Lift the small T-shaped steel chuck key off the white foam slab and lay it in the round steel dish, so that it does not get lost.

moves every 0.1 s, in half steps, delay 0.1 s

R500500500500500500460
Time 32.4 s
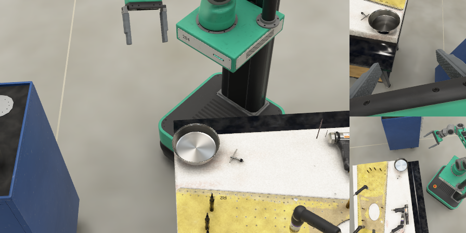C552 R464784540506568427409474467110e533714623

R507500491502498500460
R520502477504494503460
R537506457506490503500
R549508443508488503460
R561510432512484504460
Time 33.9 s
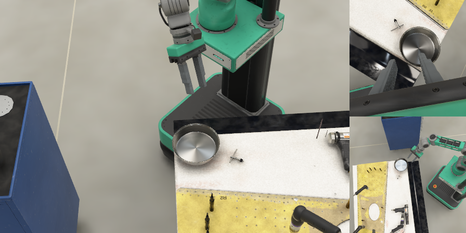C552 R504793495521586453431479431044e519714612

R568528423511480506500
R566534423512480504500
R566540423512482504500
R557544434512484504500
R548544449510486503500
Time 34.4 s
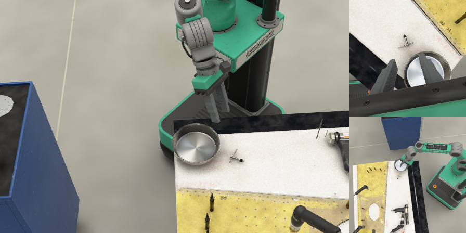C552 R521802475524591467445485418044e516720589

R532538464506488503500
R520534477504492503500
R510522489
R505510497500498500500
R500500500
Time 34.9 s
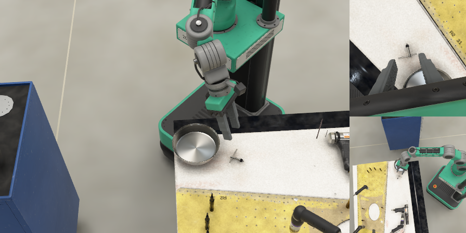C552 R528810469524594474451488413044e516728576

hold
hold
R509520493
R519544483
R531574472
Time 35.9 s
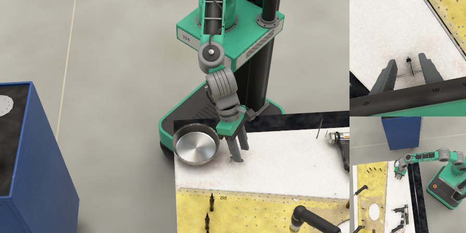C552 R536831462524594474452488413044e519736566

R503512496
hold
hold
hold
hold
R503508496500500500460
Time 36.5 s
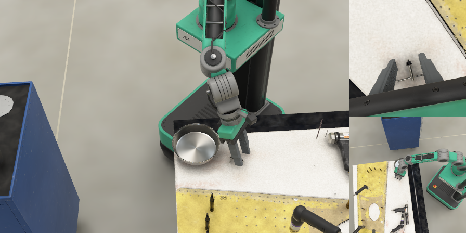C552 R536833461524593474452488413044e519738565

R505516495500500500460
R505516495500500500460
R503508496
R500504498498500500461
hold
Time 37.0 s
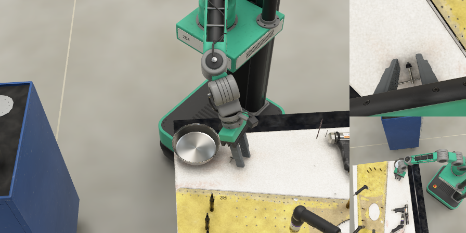C552 R537836460524593474452488413031e520739564

R498502500500500500500
hold
hold
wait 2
R498482502
R491460503500504500500
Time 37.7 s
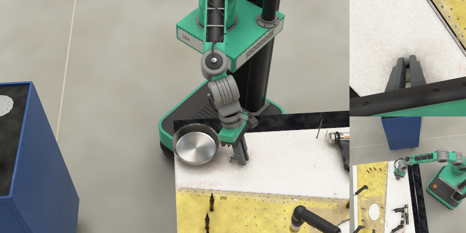C552 R537836460524593474452488413011e520739564

R477438505500514500500
R460434508500526500500
R435440514500534500500
R416454520500538500500
R405472524500538500500
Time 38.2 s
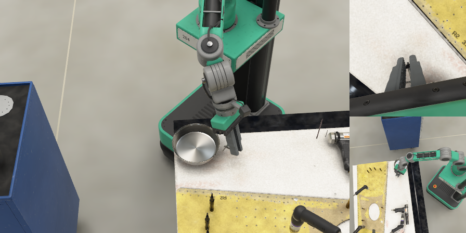C552 R529823461520593470439488422011e518732570

R403486524502538500500
R412500523502534500500
R422508520502530502500
R439512517500524502500
R458514512500518502500
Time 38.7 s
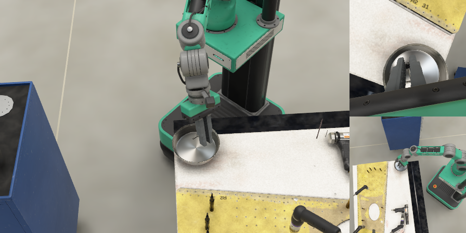C552 R506820467510593466418488444011e514728577

R477508505
R492504501500504500500
hold
hold
R503514496
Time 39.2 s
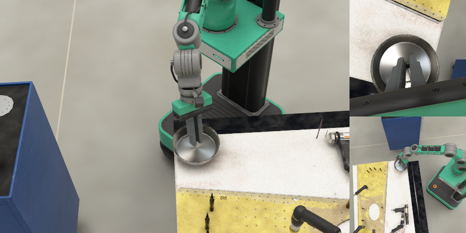C552 R501822469507593465413488452011e513727578

R503530492
R503542490
R503540492
R502534498
R500522498
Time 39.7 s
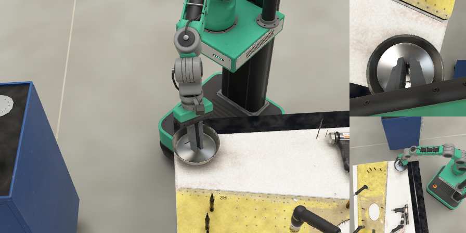C552 R501829467507593465413488451011e513730575

R500514500
R500508500
hold
hold
R498500500500500500521
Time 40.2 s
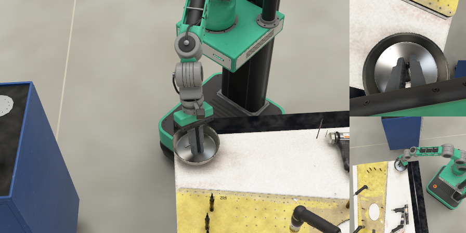C552 R502832467507593465413488451011e513731574

hold
hold
hold
hold
hold
hold
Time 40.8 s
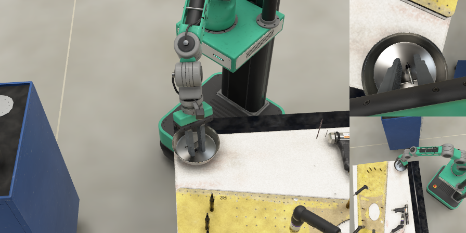C552 R501832467507593464413488451030e513731574

hold
R502500502
R501484508
R500462514
R495434517
R495418519
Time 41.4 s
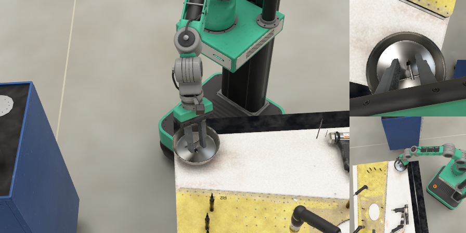C552 R501827469507593464413488451032e513729576

R496412516
R498418512
R499434506
R500454502
R500474500
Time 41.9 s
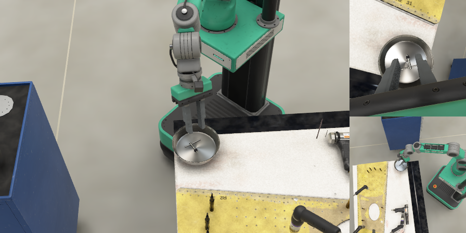C552 R501808472507593464413488451032e514723584

hold
hold
hold
hold
hold
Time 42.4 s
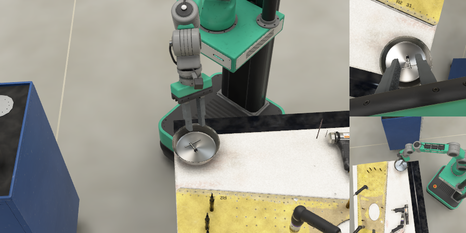C552 R500806472507593465413488451032e514723585

hold
hold
hold
hold
hold
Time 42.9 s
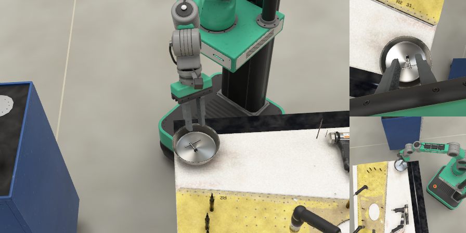C552 R500806472507593465413488451032e514723585

done
